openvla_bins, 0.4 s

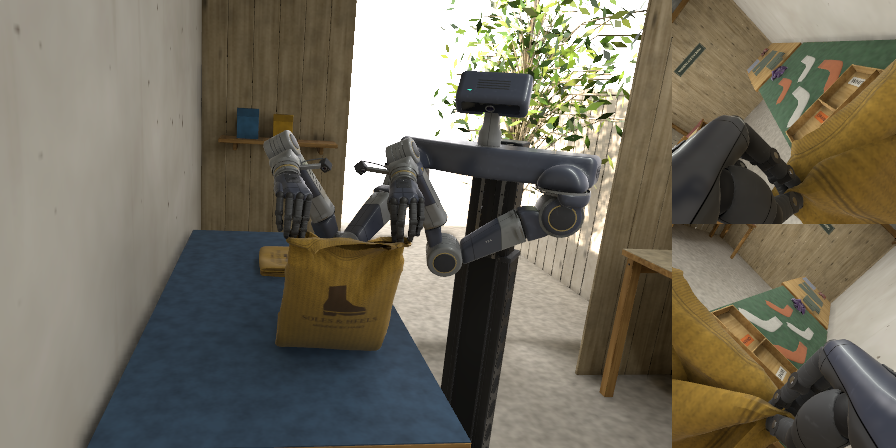R -80 21 1162, -2 100 -6, 34 -5 -94, 0, tips 16 34 124, 21 47 125, 4 44 124, -13 47 122, -27 49 109. L 136 30 1186, -2 100 -6, 7 6 100, 0, tips 16 -33 124, 21 -47 125, 8 -47 126, -12 -47 121, -27 -49 110. Base. Camera 1494, 7 -97 -25

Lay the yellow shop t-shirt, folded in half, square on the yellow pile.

128 120 126 128 128 128 0 128 128 128 128 128 128 128 128 128 128 128 128 128 128 128 129 120 126 128 128 128 0 128 128 128 128 128 128 128 128 128 128 128 128 128 128 128 128 128 128
